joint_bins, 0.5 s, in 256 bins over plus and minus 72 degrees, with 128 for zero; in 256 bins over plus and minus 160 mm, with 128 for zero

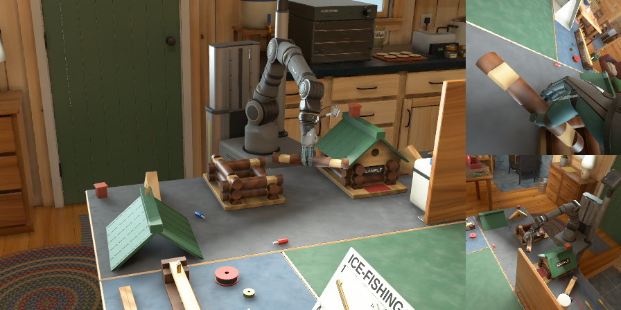R joints -15 16 -29 95 -6 52 39, 506 -103 941, -15 19 -97, 65 -72 -24, 28, tips 13 18 104, 18 58 105, 4 59 105. Torso joints 453. Base. Camera 1806 -1110 1573, -82 46 -35, 49 87 0

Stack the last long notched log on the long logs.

124 112 119 145 110 135 163 41 128 128 128 128 128 128 128 128 128 128 128 128 128
